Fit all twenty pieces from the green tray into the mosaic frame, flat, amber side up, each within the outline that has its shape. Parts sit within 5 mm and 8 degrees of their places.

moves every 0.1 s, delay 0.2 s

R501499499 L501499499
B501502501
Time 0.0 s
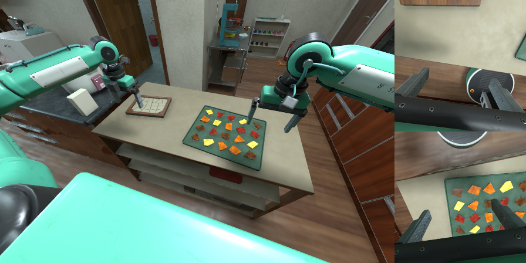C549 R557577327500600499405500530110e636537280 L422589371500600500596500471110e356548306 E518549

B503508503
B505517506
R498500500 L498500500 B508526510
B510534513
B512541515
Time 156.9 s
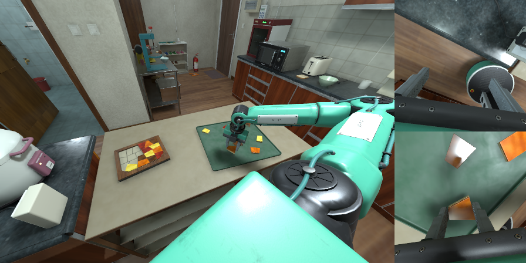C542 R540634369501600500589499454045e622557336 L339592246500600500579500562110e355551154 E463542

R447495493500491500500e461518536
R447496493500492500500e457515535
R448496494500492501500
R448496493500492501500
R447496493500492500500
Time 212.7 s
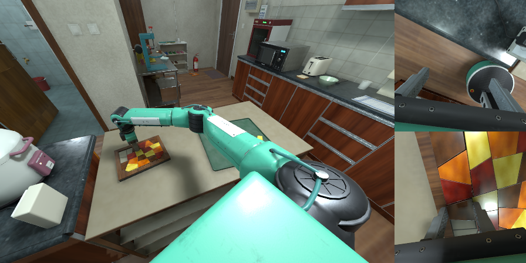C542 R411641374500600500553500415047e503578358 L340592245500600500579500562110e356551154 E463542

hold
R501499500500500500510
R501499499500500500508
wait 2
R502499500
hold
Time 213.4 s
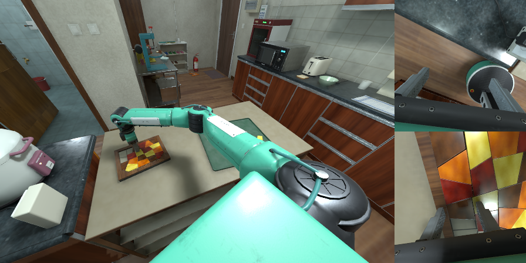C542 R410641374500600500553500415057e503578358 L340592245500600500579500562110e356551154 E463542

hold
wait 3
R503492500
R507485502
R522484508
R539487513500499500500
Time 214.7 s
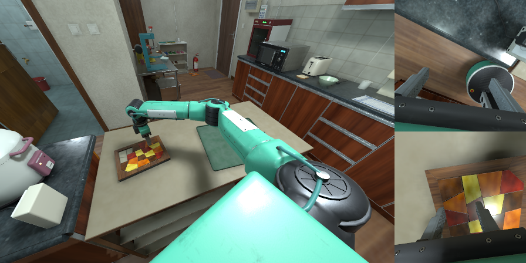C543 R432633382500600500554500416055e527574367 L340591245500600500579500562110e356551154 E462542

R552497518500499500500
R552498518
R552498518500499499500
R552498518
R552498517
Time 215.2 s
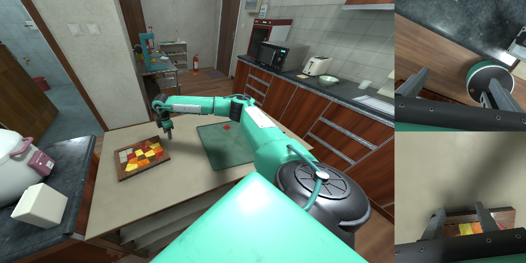C543 R460632392500600500556500417055e553572369 L340591245500600500579500562110e356551154 E463542

R552499518500499500500
R552499518
R552500517
R552500517499499500500
R551500518e531491490
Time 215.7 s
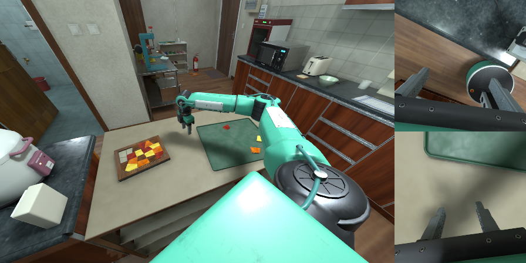C543 R487632402500600500557501418055e575570365 L340591245500600500579500562110e356551154 E463542

R551500518500499499500
R552501517
R552502517
R552502518500499500500
R551502518
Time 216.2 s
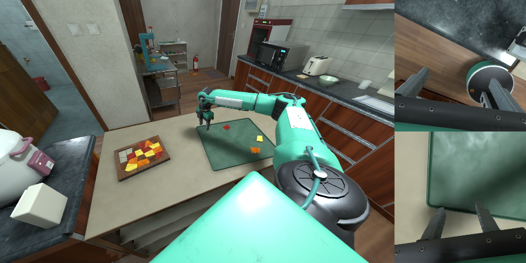C543 R514632412500600500558500419055e592566359 L340591245500600500579500562110e356551154 E463542

R551504517
R549505516
R542507514501499500500
R533508511
R520509506
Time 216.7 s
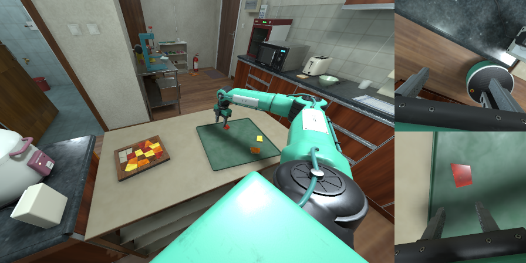C543 R541635422500600500559500419055e603565353 L340591245500600500579500562110e355551154 E463542

R508509502
R502506499500500499500
hold
R500498499500500500500
R500498499
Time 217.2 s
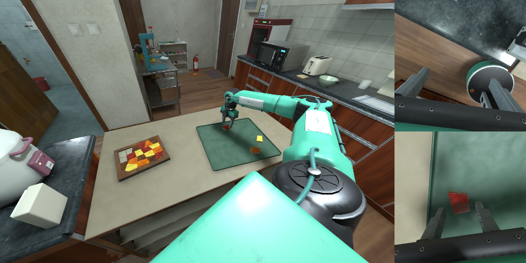C543 R548639425500600500560500420055e604566352 L340591246500600500579500562110e355551154 E463542

R500499499500500500492
R500503499
R500506499
R500508499
R500509499
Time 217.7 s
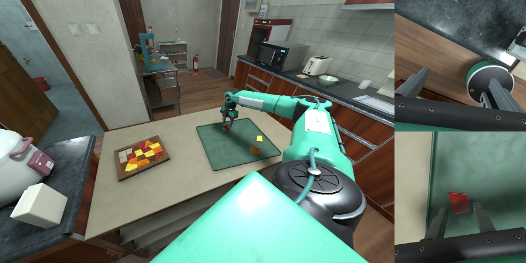C543 R548640425500600500560500420047e603566352 L340591246500600500579500562110e355551154 E463542

R500508499
R500505499
hold
hold
hold
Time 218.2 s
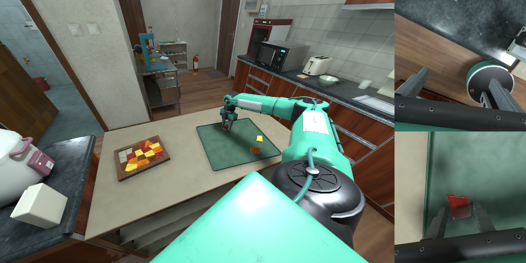C543 R547644425500600500560500420047e602567352 L340591245500600500579500562110e355551154 E463542

hold
R500499499
hold
R499499499
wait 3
R501499499500500500460
R501499499500500500460
R501499499500500500461
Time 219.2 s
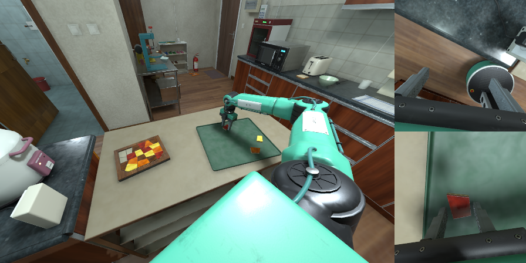C543 R547644425500600500560500420047e602567352 L340591245500600500579500562110e355551154 E463542

R500499499
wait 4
R500491499
R498484498500499500500
R485479492500496500500
R471479485500492500500
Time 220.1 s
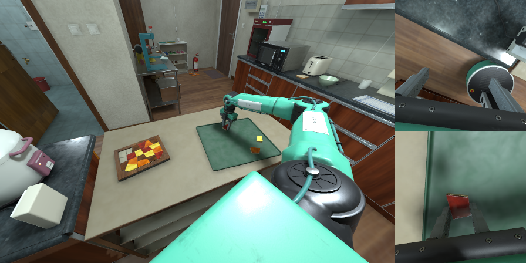C543 R547642425500600500560500420035e603566352 L340591245500600500579500562110e355551154 E463542

R459482480500489500500e489496508
R454488478500487500500
R452491477500487500500
R453493477500487501500
R453493477500487501500
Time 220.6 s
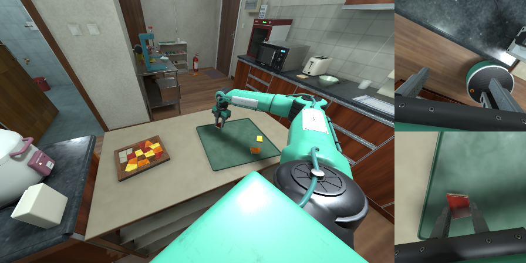C542 R529634416501600500573500432035e598566356 L340592246500600500579500562110e355551154 E463542

R453494476500487500500
R452495476500486500500
R452496477499486500500
R453496477499487500500e466503514
R453496477500487501500e466501513
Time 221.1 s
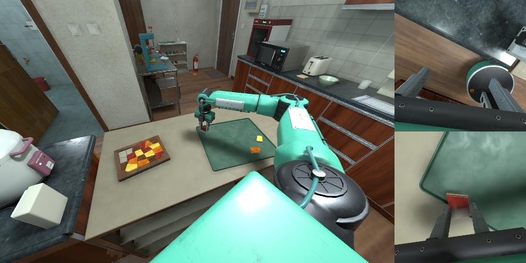C543 R503631403500600500588500452035e585569362 L340592245500600500579500562110e356551154 E463542

R453496477500487501500
R453497476500487501500
R452497477500487500500
R453497477500487500500
R453498477500487500500
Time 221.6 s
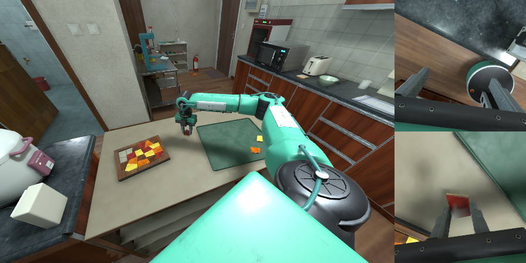C543 R477630391500600500597500475035e566570368 L340591245500600500579500562110e356551154 E463542

R453499477500486501500
R453499477500486501500
R453499477500487501500
R453499477500487500500e452499498
R453499477501487500500
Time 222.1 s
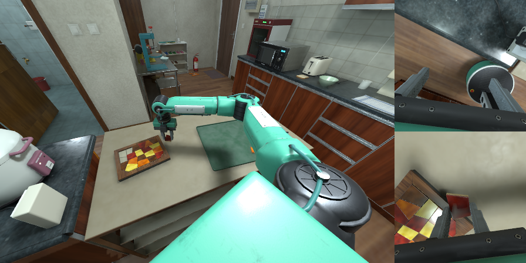C543 R452629379500600500600500500035e542572369 L340591245500600500579500562110e356551154 E463542

R453499477501487501500
R453501477500487501500
R453502478500487501500
R453502477500487501500
R454503477500487501500
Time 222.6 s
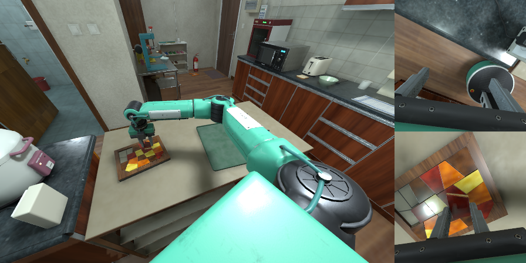C542 R426630366500600500597500524035e517572365 L340592245500600500579500562110e356551154 E462542

R456505478500487500500
R462508482501489500500
R470509486501491501500
R484510492500495501500
R496510497
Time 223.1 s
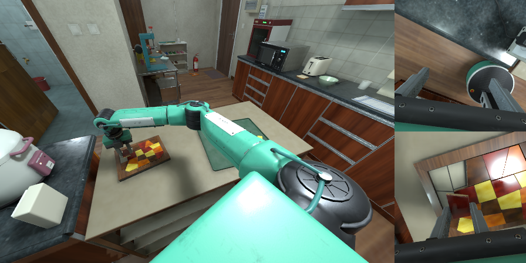C542 R403633355501600500589499546035e495574355 L340592245500600500579500562110e356551154 E462542

R501506499
hold
hold
hold
hold
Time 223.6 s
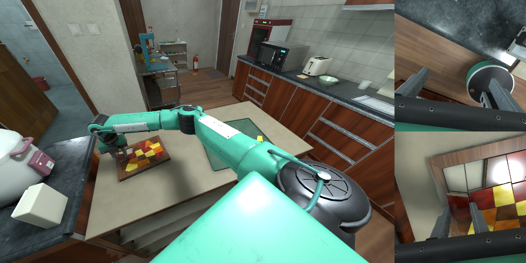C542 R400637354500600500588500548035e493575353 L340592245500600500579500562110e356551154 E462542

hold
R503499501
hold
hold
hold
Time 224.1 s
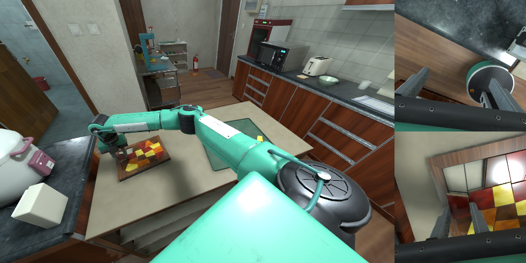C542 R400637354500600500588500548035e494575354 L340592245500600500579500562110e356551154 E463542

R502501499
R502502500
R502504500
R501505500
R502505498
R503504497
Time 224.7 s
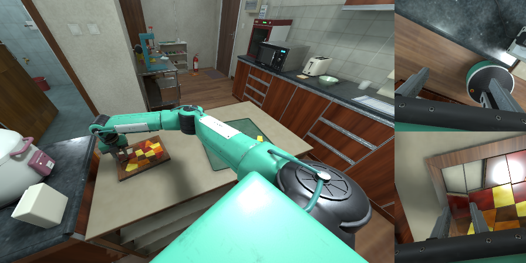C542 R400638354500600500588500548035e494576353 L340592245500600500579500562110e356551154 E463542

R502502497
R501501499
hold
R501500500
hold
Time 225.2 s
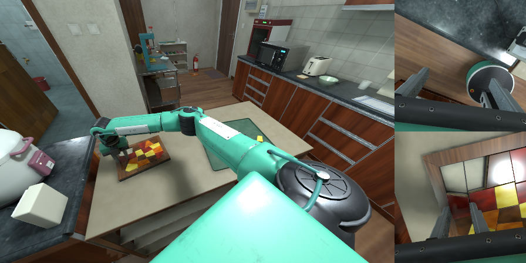C542 R400640353500600500588500548035e494577353 L340592245500600500579500562110e356551154 E462542

hold
R502499499500500500510
R502499499500500500508
R501499500
hold
hold
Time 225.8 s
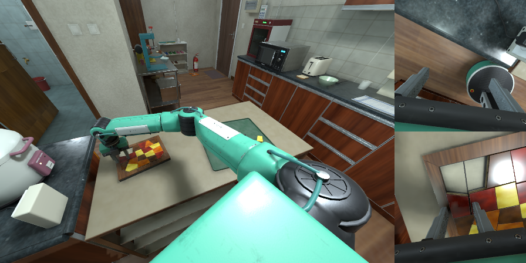C542 R400641353500600500588500548043e494577353 L340592245500600500579500562110e356551154 E463542

hold
R504492500500499500519
R509485501
R525484505500497500500
R542488509500495500500
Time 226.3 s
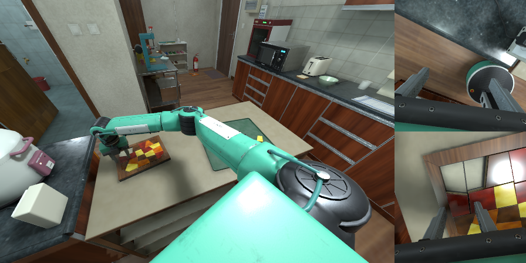C542 R402638353500600500587500549062e495576355 L340592245500600500579500562110e356551154 E463542

R553491512500494500500
R556493512500493500500
R557495512500493500500
R556496511499493500500
R556496511499493500500
